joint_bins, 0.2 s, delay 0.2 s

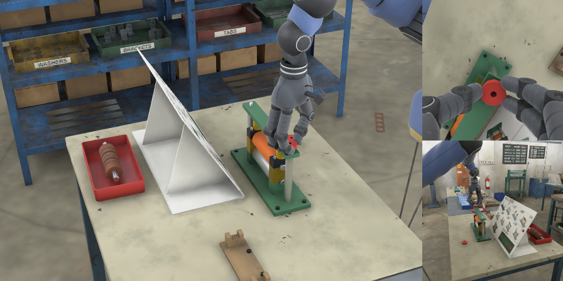R joints 127 27 -108 114 -76 30 159, 660 -58 189, 0 0 -100, 96 28 0, 24, tips 0 -25 176, 15 20 177, -15 23 178. Torso joints 517. Base. Camera 1438 1013 1034, -39 -75 -54, -87 49 -3

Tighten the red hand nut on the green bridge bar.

132 127 123 129 133 129 108 49 128 122 129 128 132 129 128 133 129 128 128 128 128
